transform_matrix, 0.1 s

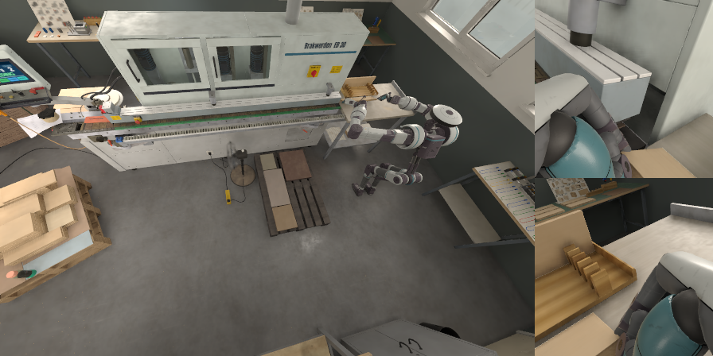R 831 37 961, 48 46 -75, 69 -72 -1, 0, tips 30 55 100, 25 67 156, 9 54 93. L 804 485 960, 69 -17 -71, -34 -94 -11, 0, tips 30 -55 100, 23 -76 157, 9 -55 93. Base. Camera -802 1810 2396, 43 -14 -89, -15 -99 9
right matrix: 0.545 0.690 0.476 0.831 0.513 -0.724 0.461 0.037 0.663 -0.007 -0.749 0.961; gripper: 0.000; thumb: 0.030 0.055 0.100; index: 0.025 0.067 0.156; middle: 0.009 0.054 0.093
left matrix: 0.645 -0.338 0.685 0.804 -0.312 -0.935 -0.168 0.485 0.698 -0.106 -0.709 0.960; gripper: 0.000; thumb: 0.030 -0.055 0.100; index: 0.023 -0.076 0.157; middle: 0.009 -0.055 0.093
base: 0.000 0.000 0.000

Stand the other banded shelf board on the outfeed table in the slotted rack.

right matrix: 0.529 0.711 0.463 0.835 0.521 -0.703 0.484 0.019 0.670 -0.015 -0.743 0.999; thumb: 0.029 0.054 0.100; index: 0.031 0.035 0.142
left matrix: 0.630 -0.374 0.681 0.813 -0.330 -0.922 -0.201 0.434 0.703 -0.098 -0.704 0.998; index: 0.031 -0.033 0.140
